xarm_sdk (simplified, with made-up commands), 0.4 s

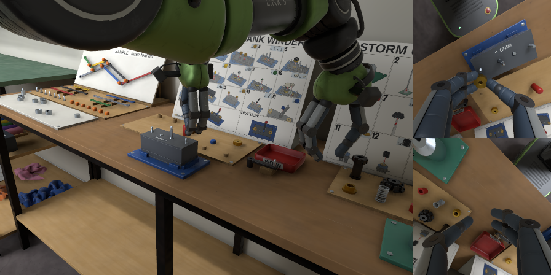R 450 -335 109, 1 0 -100, -68 73 0, 31, tips 0 -25 145, 12 23 146, -12 23 146. L 416 -59 97, 0 0 -100, 54 84 0, 12, tips 0 15 144, 12 -15 146, -12 -14 146. Base. Camera -50 -405 302, 78 51 -37, 56 -83 5
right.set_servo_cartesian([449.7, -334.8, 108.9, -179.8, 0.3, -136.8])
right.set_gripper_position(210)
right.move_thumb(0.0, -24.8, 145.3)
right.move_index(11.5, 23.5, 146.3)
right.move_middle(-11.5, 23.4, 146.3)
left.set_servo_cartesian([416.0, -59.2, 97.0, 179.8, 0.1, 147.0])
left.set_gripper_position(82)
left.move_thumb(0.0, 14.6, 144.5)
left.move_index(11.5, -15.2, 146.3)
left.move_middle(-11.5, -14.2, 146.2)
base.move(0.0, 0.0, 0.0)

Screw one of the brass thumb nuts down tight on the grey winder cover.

right.set_servo_cartesian([449.8, -334.7, 108.9, -179.8, 0.3, -136.8])
right.move_thumb(0.0, -25.0, 145.3)
right.move_index(11.5, 23.4, 146.3)
right.move_middle(-11.5, 23.4, 146.2)
left.set_servo_cartesian([412.4, -59.4, 96.0, 180.4, -0.1, 147.0])
left.set_gripper_position(0)
left.move_thumb(0.0, 1.8, 139.7)
left.move_index(11.5, -3.8, 141.8)
left.move_middle(-11.5, -3.9, 142.2)
base.move(-0.1, 0.0, 0.0)
